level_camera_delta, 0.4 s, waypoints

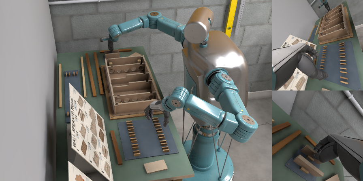R -160 1152 1943, 0 100 1, -18 -1 98, 3, tips 16 39 124, 23 56 125, 5 57 125. L 104 1024 1114, 0 100 0, 78 0 -63, 66, tips 15 -7 125, 21 -87 126, 4 -87 125. Base. Camera 1197, 0 61 79, 100 -1 0

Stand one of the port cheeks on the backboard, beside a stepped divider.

R501448494500500500497t505533482i497479489m500487494 L500500500500500500501t500500500i500500500m500500500 B500500500
